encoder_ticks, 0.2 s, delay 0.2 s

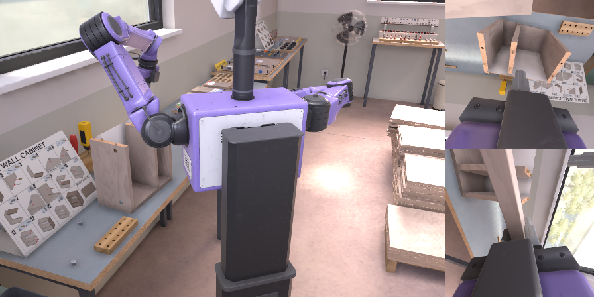R joints 92 54 75 133 0 28 150, 468 17 1116, 54 79 -28, -3 36 93, 22. L joints 168 27 24 110 112 84 61, 465 242 1213, 13 15 -98, -76 65 0, 0. Torso joints 828. Base. Camera -975 370 1663, 87 -26 -42, -29 -96 1
3095,2661,2896,3556,2051,2361,3750,22,3962,2358,2322,3304,3327,3000,2740,0,828,0,0,2048

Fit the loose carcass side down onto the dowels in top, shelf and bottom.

2761,2472,3081,3579,1663,2638,3835,0,3965,2359,2321,3306,3327,3001,2740,0,828,0,0,2048
